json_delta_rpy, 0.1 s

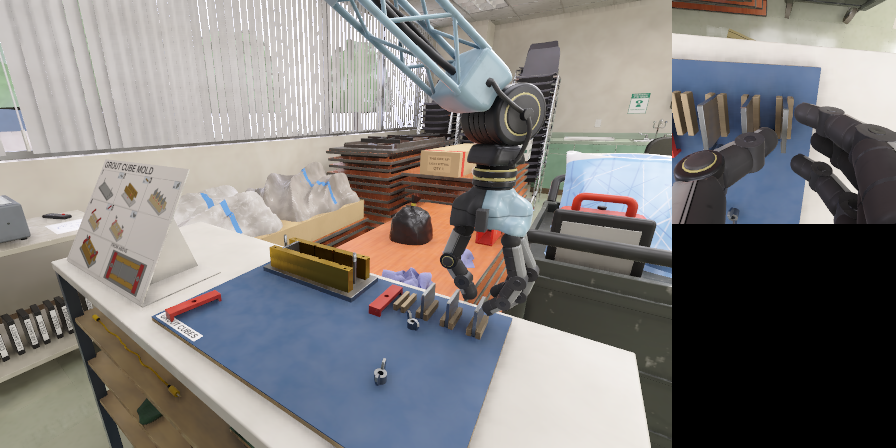R 841 -169 945, -1 -2 -100, 19 -98 2, 33, tips 0 -19 176, 30 19 178, 0 38 178, -30 19 178. Camera 338 -356 1220, 65 70 -31, 73 -68 -2

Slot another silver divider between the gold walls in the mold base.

{"arm": {"position": {"x": 0.1, "y": -0.2, "z": -6.0}}}
